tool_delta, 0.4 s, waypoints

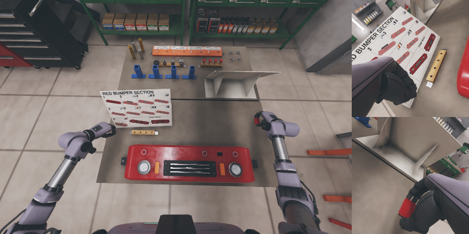R 561 779 274, 1 100 3, 12 -3 99, 40, tips 15 19 124, 23 74 126, 5 74 125, -12 41 59, -27 39 54. L -390 733 174, 1 100 2, -58 3 -82, 0, tips 15 -42 124, 21 -52 125, 5 -52 125, -12 -41 60, -27 -39 55. Base. Head 0 69. Camera 875, 0 93 36, 100 0 0

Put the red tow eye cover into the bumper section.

R501500488500500500486t501506499i500496500m500497499r500500500l500500500 L500500500500500500500t500497499i500502499m500500500r500500500l500500500 B500499500
